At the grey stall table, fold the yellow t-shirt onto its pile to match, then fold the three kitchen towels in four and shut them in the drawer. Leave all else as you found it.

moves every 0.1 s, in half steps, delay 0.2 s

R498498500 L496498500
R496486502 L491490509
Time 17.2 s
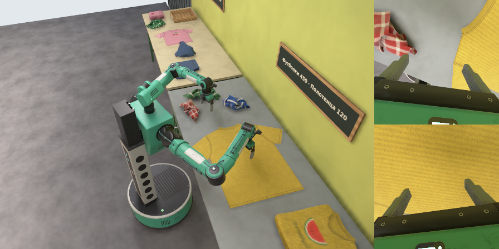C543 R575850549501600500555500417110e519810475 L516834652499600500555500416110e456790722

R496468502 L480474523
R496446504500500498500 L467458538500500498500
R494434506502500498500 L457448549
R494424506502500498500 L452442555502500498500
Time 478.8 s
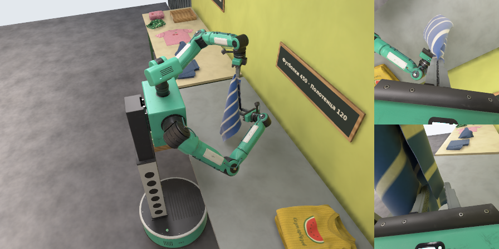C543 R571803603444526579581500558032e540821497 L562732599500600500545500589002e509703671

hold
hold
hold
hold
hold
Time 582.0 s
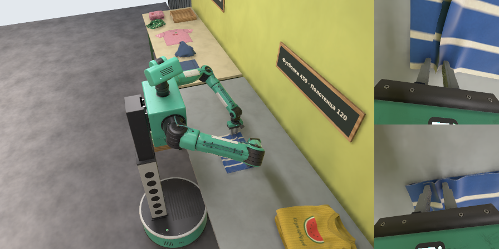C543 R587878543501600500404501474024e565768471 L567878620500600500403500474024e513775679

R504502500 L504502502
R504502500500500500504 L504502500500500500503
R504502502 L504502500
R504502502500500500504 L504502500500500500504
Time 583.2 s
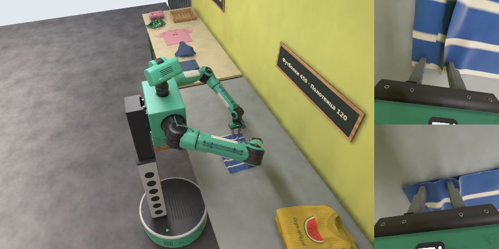C543 R590878544501600500404501474043e565768473 L570880620499600500403499474042e514776678

R498498498 L498498502
R500496498498502502500 L500496502502498498500
R504494500 L504494502
R508494503 L510494501
R516496505 L516494505
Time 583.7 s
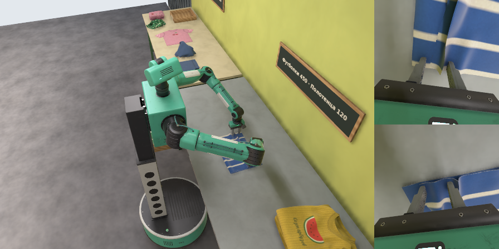C543 R591878544500600500403500474043e566768473 L570879621500600500404500474043e514776678

R522498504 L522496506
R526498506 L527498508
R528498506 L527498508
R528498506 L527498508
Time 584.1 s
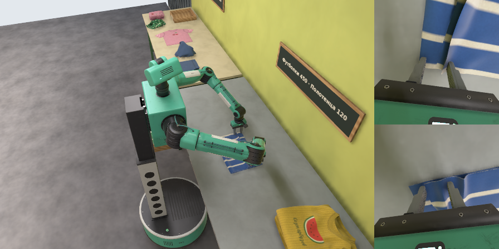C543 R595877545500600500403499474043e566769474 L575879622500600500404500474043e515776677

R528498506 L529498508
R529498508 L529498508
R529498508 L527498508
R526498506 L527498508
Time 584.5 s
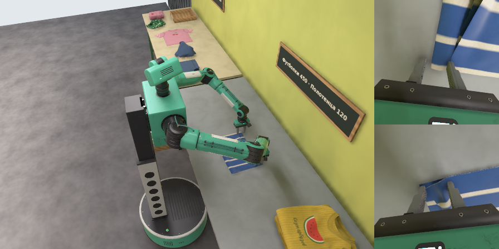C543 R601877546499600499403499475043e566770477 L581879623500600500404500474043e517777674

R526498504 L526498506
R524494504 L524494506
R520490505 L520490505
R516480505 L516478505e513486489
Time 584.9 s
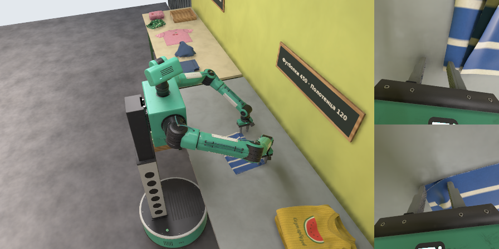C543 R607877548499600499403499474043e566772480 L587879625500600500404500474043e519778671

R512468503 L512468505e510482495
R508454501 L508454503e504478504
R504450500 L502450502
R500466502 L500464500
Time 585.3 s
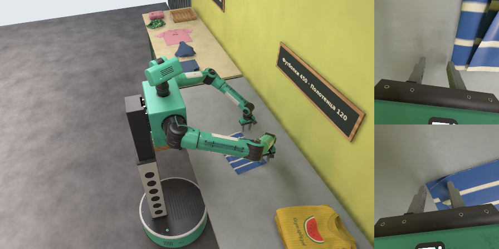C543 R611873549500600500403499474043e567770482 L590874626500600500404500474043e520775670

R500486500
hold
hold
R486490499502492500500 L500494494500506500500
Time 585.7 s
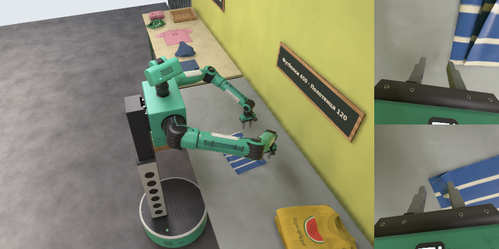C543 R611867549500600500403500474043e567766480 L591869626501600500404501474043e520772672

R472482498502484500500 L501490490500514500500
R462474495500478500500 L503486484500518500500
R457472493500474500503 L503486482500522500500
R454468495500470500500e499472478 L505486480500526500500
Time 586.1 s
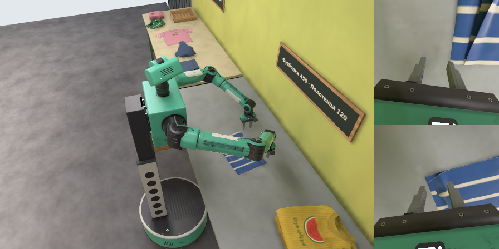C543 R608865548500600500405500468043e567765478 L591868625500600500402500480043e521772672

R450470495500470500500e499472480 L505484480500526500500
R450472499500468500500 L505482480500526500500
R452482501500468500500 L505484480500528500500
R454488505500468500500 L504484478500528500500
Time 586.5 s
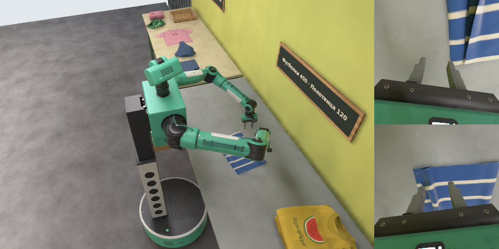C543 R599859548500600500414501448046e567759473 L593865621500600500400500497043e522771670

R454494507500468502500 L504484478500528500500
R455498509500468502500 L504484478500526500500
R457498511500468500500 L504486478500526500500
R457498511500468500500 L502488474500528500500e515494479
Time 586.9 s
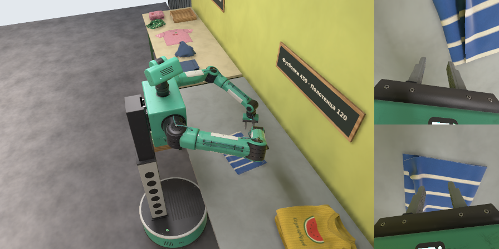C543 R589857549500600500429500430046e567757471 L594862616500600500402500518043e524770667

R455498511500466500500 L500492472500528500500
R455498511500466500500 L500496470500526500500
R457498511500468500500e503496512 L500498468500526500500
R457498511500468500500e503496512 L498500468500528500500
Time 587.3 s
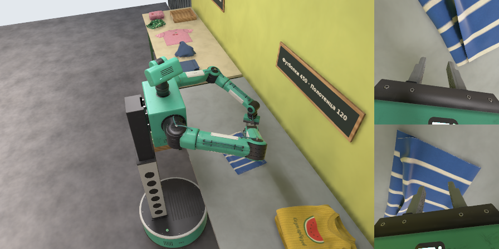C543 R581857551500600500448500415046e567757471 L595860611500600500407500536043e526768664

R457498511500468500500e503496512 L498500468500528500500
R455498511500468502500e503498514 L498500468500526500500
R457498509500468500500 L498500468500526500500
R457498509500468500500 L498500468500526500500
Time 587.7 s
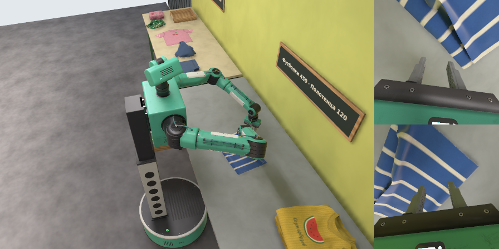C543 R572857554500600500469500405046e567755473 L595860604499600500416500554043e528769660

R457500513500468500500 L498500466500528498500
R459504517500468500500 L498500468500528498500
R459508519500468500500 L498500468500528500500
R463514523500468500500 L500500470500526500500
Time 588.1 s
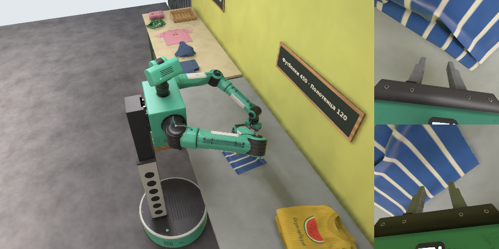C543 R563858556500600500492500400046e568755476 L595861597500600500428500570043e530770655

R466518524500468500500 L500504470500526500500
R468520526500468500500 L498510474500528500500
R468520528500468500500 L499514478500528500500e508508473
R470520526500472500500 L499518484500524498500
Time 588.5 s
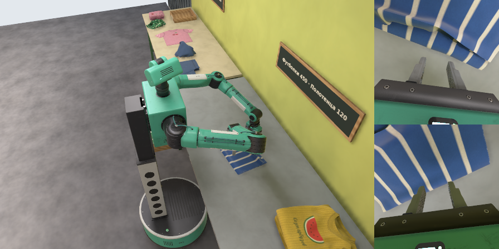C543 R556861561500600500515500401046e569757482 L595862591499600500443500582043e532771651

R473516522500476500500 L501518486500520498500
R479512517500480500500 L499518492500516500500
R485508513500486500500 L500514494500512500500
R490504507500492500500
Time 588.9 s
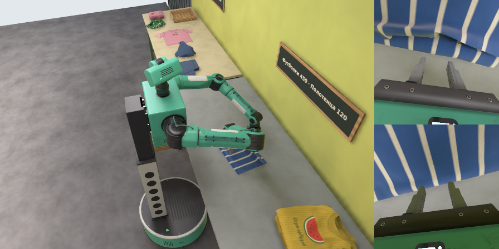C543 R551865566500600500534500406046e569760489 L595866588500600500458500591043e533773647

R494500502 L498500498
hold
hold
R498512500 L496512500
R498526500e499514508 L494524498
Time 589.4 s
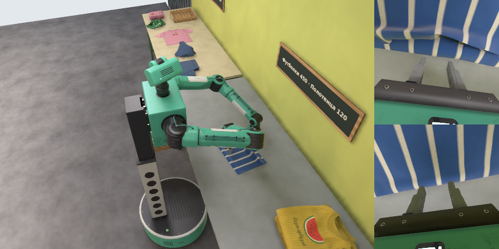C543 R549866567500600500539500408046e569761492 L595868587500600500461500592043e533774645

R498532500 L492532499
R498532500500500500500 L492530499500498500500
R496532502 L490532499
R496530502 L492528497500498498500
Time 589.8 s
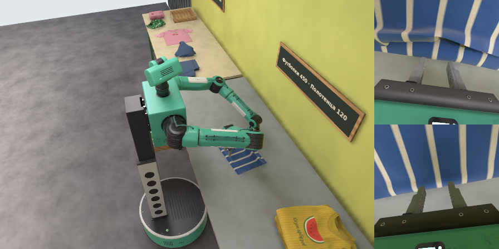C543 R549871567500600500539500408046e569763493 L595872587500600500461500592043e533777644

R498518500 L494518496
hold
L498498500500500500500
hold
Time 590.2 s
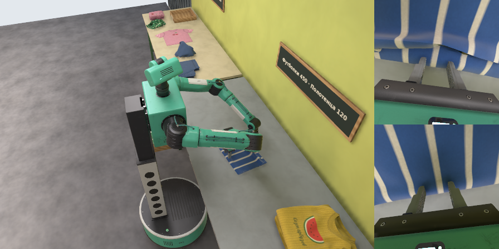C543 R549877568500600500539500408046e568768495 L594878586500600500460500592043e532781643

hold
R498500500 L498500500
R498502500 L498502500
R498504500 L498504500
R498504500 L498504500
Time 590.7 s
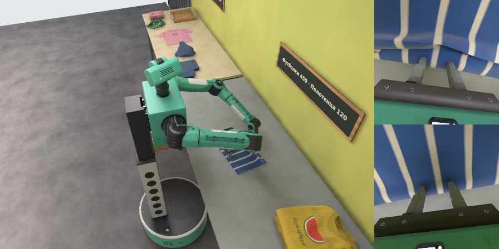C543 R549877568500600500539500408046e568768495 L594878586500600500460500592043e532781643

R498504500 L498506500
R498504500 L498506500
R498504500 L496506500
R498504500 L496504500
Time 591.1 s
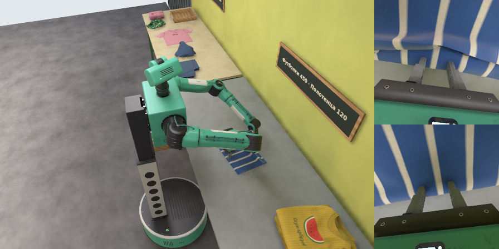C543 R549878568500600500539500408046e568769495 L594880586500600500460500592043e532782642

R498504500 L496506500
R498506500500500500495 L496506500500500500497
L496504500
R498504498
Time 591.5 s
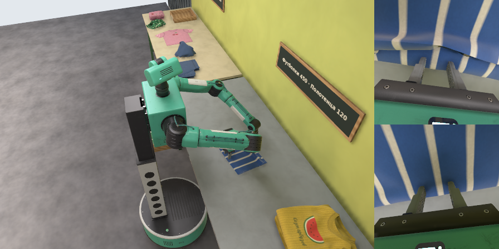C543 R549879568500600500539500408046e568769495 L594880586500600500460500592043e532782642

L498506500500500500497
hold
L496504500
R498502498500500500495 L496504500500500500497
